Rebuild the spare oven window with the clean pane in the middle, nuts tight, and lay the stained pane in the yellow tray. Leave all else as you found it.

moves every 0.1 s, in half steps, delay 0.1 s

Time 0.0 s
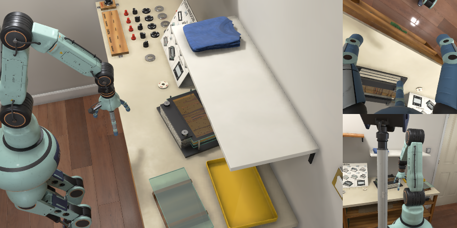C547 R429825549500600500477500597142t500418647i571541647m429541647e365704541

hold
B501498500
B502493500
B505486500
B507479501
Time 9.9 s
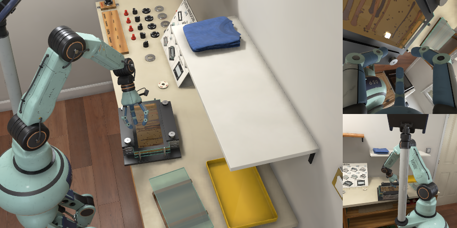C547 R453837552518581445523442422051t500465647i529517647m472516647e403720543

R479502458545588497500t500503499i496498499m504498499
R477506456545590491500t500499501i503502501m496502501
R475506459543588483500t500496502
R476506463534578479500
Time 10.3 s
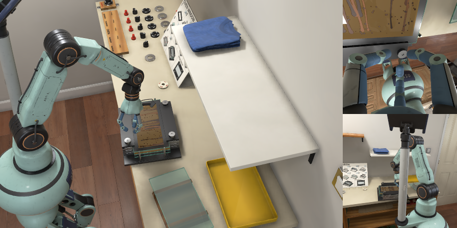C547 R448837544490596474463473411037t500471645i522513645m478513645e402714529

R480504470524564480500
R487502481517544485500
R491502488510526491500
R495502495503510495500
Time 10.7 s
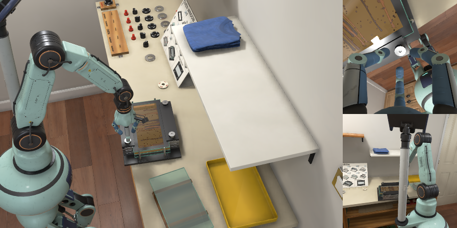C547 R444838538498600498422498437045t500469647i526515646m474515646e394708519

hold
hold
hold
R500518502
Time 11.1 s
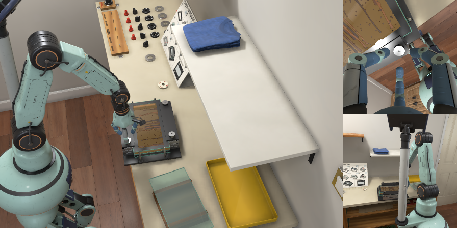C547 R443838538500600500420500441045t500469647i526515646m474515646e392707519

R500534502500500502500
R502540501
R502536501
R500530500
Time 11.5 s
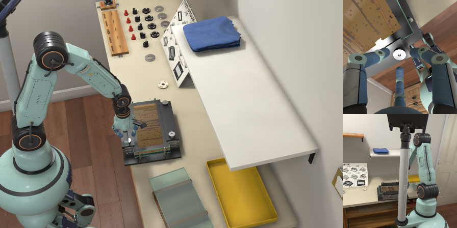C547 R443844538499600500419499441045t500469647i526515646m474515646e397710520

R500520500
R500510500
R500502500
hold
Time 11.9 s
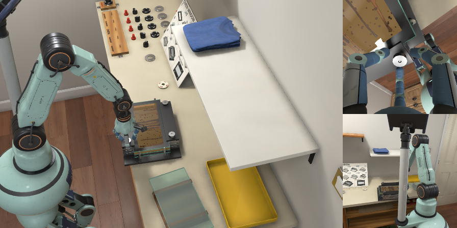C547 R443849538499600500420499441045t500469647i526515646m474515646e401712522

hold
Rt500505500i496498500m504498500
R500500500500498500500
Rt500505500i496498500m504498500
R500500500500498500500t500505500i496498500m504498500
